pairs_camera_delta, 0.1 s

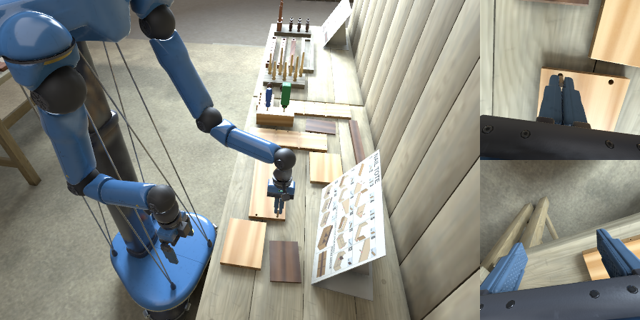R -186 271 979, 12 75 65, 34 -65 68, 94. L 144 184 1160, -2 83 55, -99 -11 12, 6. Base. Camera 993, -1 -72 -69

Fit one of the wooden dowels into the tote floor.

R: position x=+0 y=+0 z=+0 | L: position x=-1 y=+5 z=+4 grip=-6 | base forward=+0 left=+0 turn_left=+0.0
